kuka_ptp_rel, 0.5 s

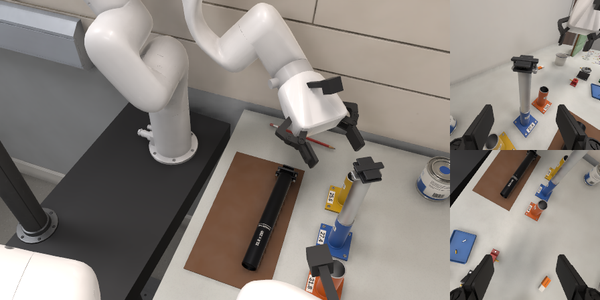R joints 20 7 1 106 28 66 -114, 517 -59 1008, -9 43 -90, 84 52 16, 89. L joints -10 -33 0 165 102 50 -130, 449 258 989, 71 -64 -30, -67 -74 0, 89. Camera 456 -253 1544, -26 59 -76, 91 40 1

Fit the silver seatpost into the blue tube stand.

R: PTP_REL {A1 -0.01, A2 0.05, A3 -0.01, A4 -0.05, A5 0.00, A6 0.01, A7 -0.01}
L: PTP_REL {A1 -0.05, A2 -0.06, A3 -0.06, A4 -0.03, A5 -0.21, A6 0.04, A7 0.16}
